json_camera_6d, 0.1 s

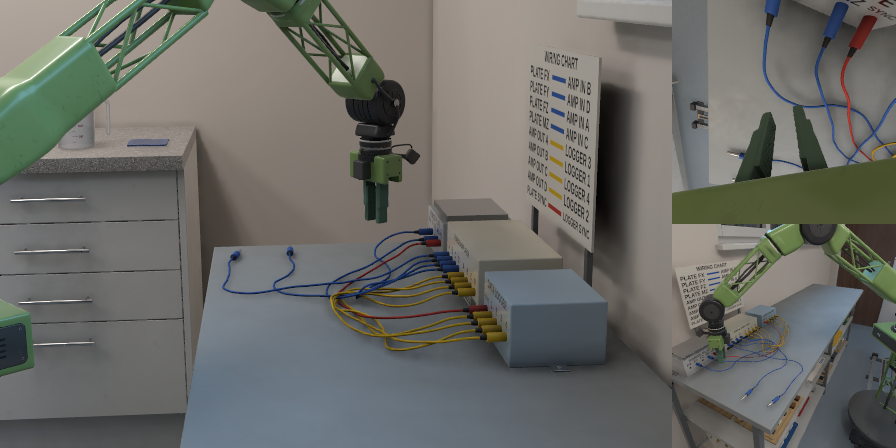R 80 -3 2127, 1 97 23, 59 17 -79, 24. Base. Camera 538, -1 -98 -22
{"arm": {"position": [0.080, -0.003, 2.127], "rotation": [0.807, -0.144, 0.572, 0.590, 0.175, -0.788], "gripper": 0.024}, "base": [0.000, 0.000, 0.000]}

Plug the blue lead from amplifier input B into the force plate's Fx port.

{"arm": {"position": [0.029, -0.005, 2.134], "rotation": [0.627, -0.175, 0.759, 0.779, 0.134, -0.613], "gripper": 0.024}, "base": [0.000, 0.000, 0.000]}
